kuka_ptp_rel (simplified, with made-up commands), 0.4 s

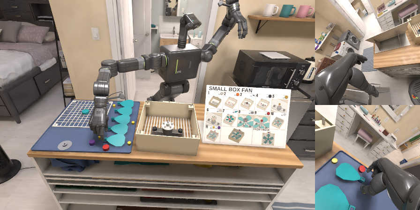R joints 92 86 -87 73 81 -56 14, 464 -661 60, 0 0 -100, 91 -41 0, 29, tips 15 16 125, 15 77 126, 6 44 74, -10 40 66, -21 39 59. L joints 17 135 47 105 133 -92 43, 262 239 442, 0 0 -100, -100 0 0, 96, tips 15 12 123, 21 -106 124, 4 -106 125, -13 -107 122, -28 -104 102. Torso joints 273. Base. Camera 1128 -680 640, -76 35 -55, 40 92 3

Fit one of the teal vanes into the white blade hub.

R: PTP_REL {A1 -2.25, A2 -0.11, A3 -1.03, A4 -0.24, A5 0.74, A6 3.20, A7 0.06}
R: GRIP(10.2)
R: SET_thumb({thumb_x 0.5, thumb_y 9.8, thumb_z -1.0})
R: SET_index({index_x 0.6, index_y -9.6, index_z -1.0})
R: SET_little({little_x -0.1, little_y 0.6, little_z -1.0})
